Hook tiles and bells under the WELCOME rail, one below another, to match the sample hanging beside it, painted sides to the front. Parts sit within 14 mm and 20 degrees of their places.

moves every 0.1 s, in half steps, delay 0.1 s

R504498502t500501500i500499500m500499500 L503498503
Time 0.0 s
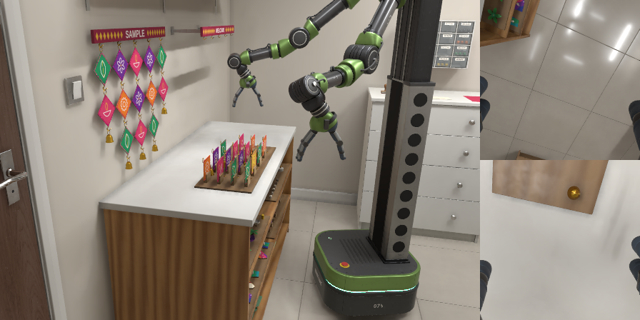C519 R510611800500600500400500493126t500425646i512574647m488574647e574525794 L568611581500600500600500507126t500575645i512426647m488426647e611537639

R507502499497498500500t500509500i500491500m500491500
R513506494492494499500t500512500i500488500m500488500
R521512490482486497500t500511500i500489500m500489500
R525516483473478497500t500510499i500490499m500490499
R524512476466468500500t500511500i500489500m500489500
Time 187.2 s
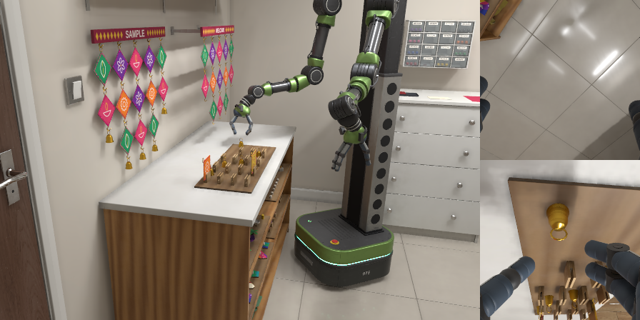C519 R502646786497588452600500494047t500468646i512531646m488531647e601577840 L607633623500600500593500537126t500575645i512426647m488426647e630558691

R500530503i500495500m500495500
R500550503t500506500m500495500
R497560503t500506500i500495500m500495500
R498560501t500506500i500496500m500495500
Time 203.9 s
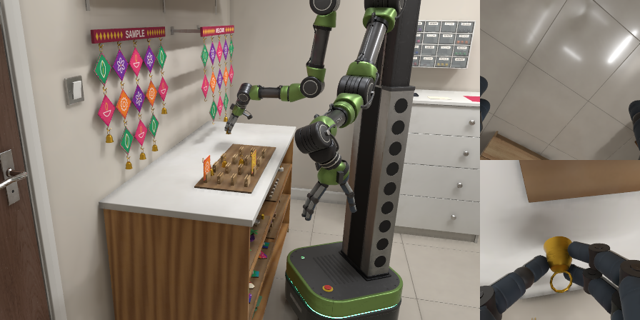C519 R485644798455589499483490402014t500482645i512516647m488510646e584578747 L566633521500600500596500529126t500575645i512426647m488426647e594558587

R500506640510498505500
R507508639511500504500
R513506640513500502500
R509506630513500502500
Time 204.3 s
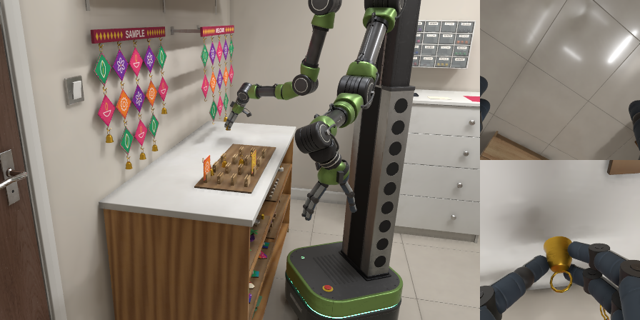C519 R485646822453588503484495401014t500482645i512516647m488510646e577576754 L566633522500600500596500529126t500575645i512426647m488426647e594558587

R496504617511500504500
R479504589508498503500
R467502560
R469500532
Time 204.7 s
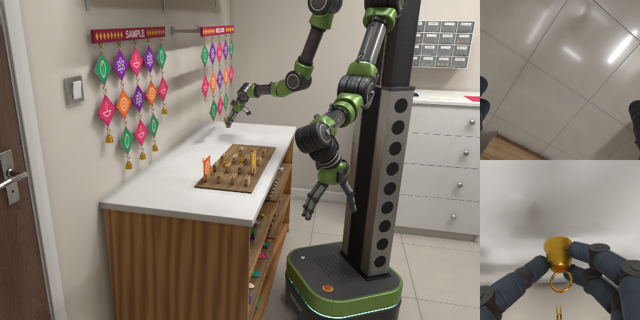C519 R482646839452587507485499401014t500482645i512516647m488510646e570573763 L566633522500600500596500529126t500575645i512426647m488426647e594558587

R479498513
hold
hold
hold
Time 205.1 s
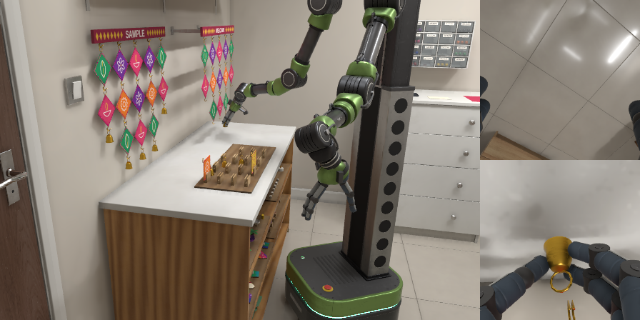C519 R480646840452587507485500401014t500482645i512516647m488510646e567572766 L566633522500600500596500529126t500575645i512426647m488426647e594558587

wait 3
R502500499
hold
hold
R495492497504502499500
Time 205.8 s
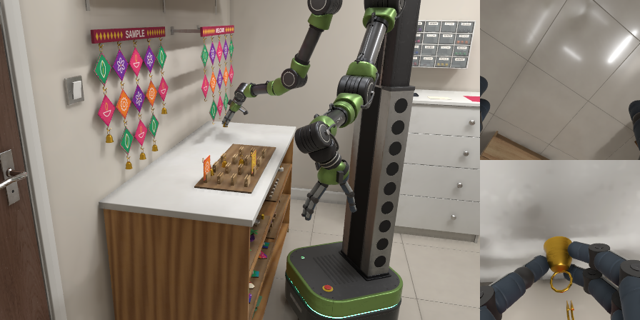C519 R480647840452587507485500401014t500482645i512516647m488510646e567572765 L566633522500600500596500529126t500575645i512426647m488426647e594558587

R488484495506502498500
R482476494509504498500
R479476494509504498500
R478482496
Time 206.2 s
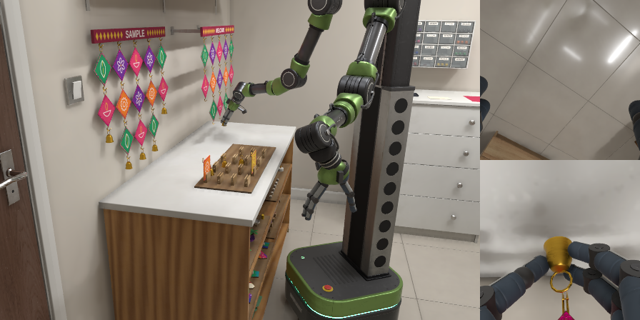C519 R477644839453588512483504402014t500482645i512516647m488510646e566571764 L566633522500600500596500529126t500575645i512426647m488426647e594558587

R476490500
R479502503
R481510503
R487514503
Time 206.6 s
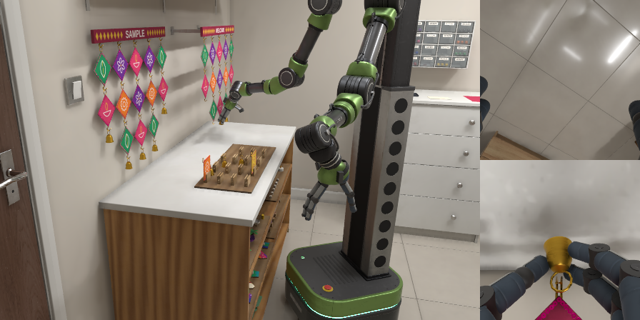C519 R473643839453588513482505402014t500482645i512516647m488510646e563570766 L566633522500600500596500529126t500575645i512426647m488426647e594558587

R493514504
hold
hold
hold
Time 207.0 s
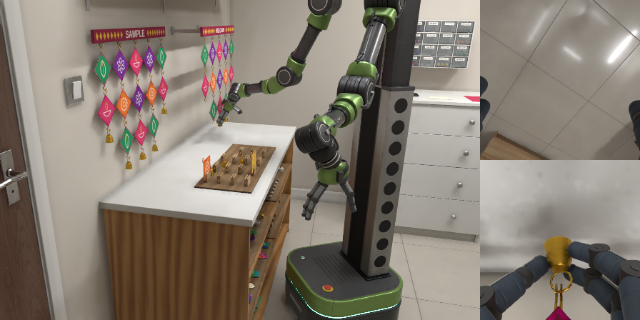C519 R472645840453588513482505402014t500482645i512516647m488510646e561569767 L566633522500600500596500529126t500575645i512426647m488426647e594558588

Ri500489496m500495498
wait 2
R501500502t500505498i500494498m500497499
R501502502t500501500i500500501m500499500
Rt500498500i500502500m500502500
Rt500497500i500503500m500503500
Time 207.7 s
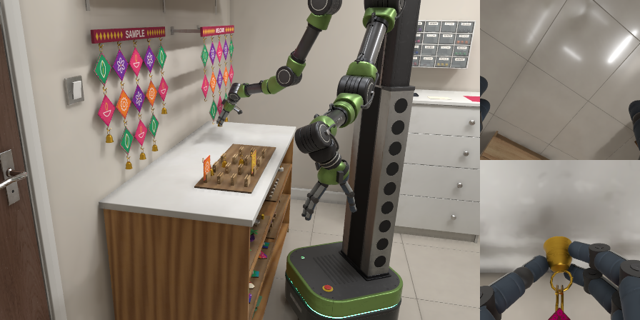C519 R472646840453588513482505402017t500480645i512517648m488511647e560569767 L566633522500600500596500529126t500575645i512426647m488426647e594558588

Rt500496500i500504500m500504500
R504500499t500492500i500508499m500513500
R517498498t500488500i500513499m500518500
R534498494t500492500
